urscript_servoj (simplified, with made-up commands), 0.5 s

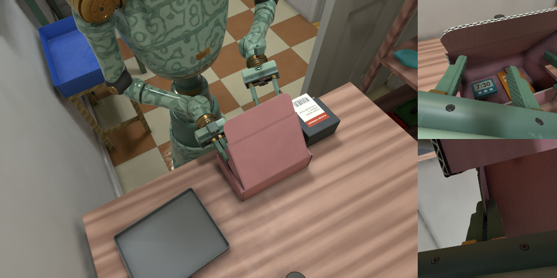R joints -9 8 -32 95 -74 -52 108, 440 -164 140, 97 -21 -11, 21 98 1, 3. L joints 8 30 -53 119 -19 -41 48, 414 36 220, 84 -49 -24, -54 -79 -29, 58. Torso joints 505. Base. Camera 766 -428 930, -45 28 -85, 65 76 -9
right: servoj([-0.1518, 0.1387, -0.5509, 1.6666, -1.2918, -0.9013, 1.8915])
right: rq_move(249)
left: servoj([0.1415, 0.5248, -0.9227, 2.0737, -0.3312, -0.7138, 0.8339])
left: rq_move(121)
set_torso([0.505])
set_base([0.000, 0.000, 0.0000])

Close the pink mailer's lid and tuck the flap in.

right: servoj([-0.1513, 0.1390, -0.5472, 1.6648, -1.2837, -0.8970, 1.8912])
right: rq_move(247)
left: servoj([0.5461, 0.6091, -1.1601, 2.2429, 0.2841, -1.0411, 0.5634])
set_base([0.000, 0.000, -0.0002])
